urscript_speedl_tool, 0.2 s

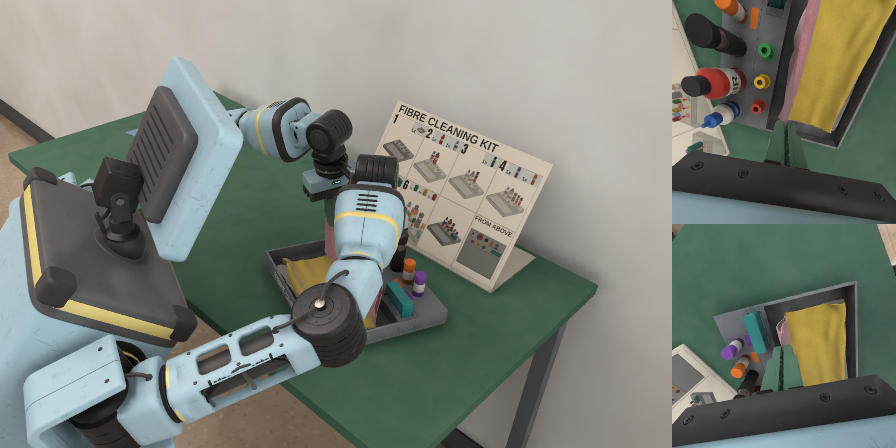R 117 783 1018, 7 100 3, -92 7 -39, 2. L 39 786 1184, 10 99 4, -91 11 -40, 2. Base. Camera 920, 3 56 83, 100 -6 0

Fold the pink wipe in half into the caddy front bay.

speedl(in_tool([0.001, 0.051, 0.029, 0.27, 0.00, 0.00]), a=5) # right
rq_move(245) # right
speedl(in_tool([-0.002, 0.050, 0.029, 0.24, 0.00, 0.00]), a=5) # left
rq_move(248) # left
set_base([0.000, 0.000, 0.00])
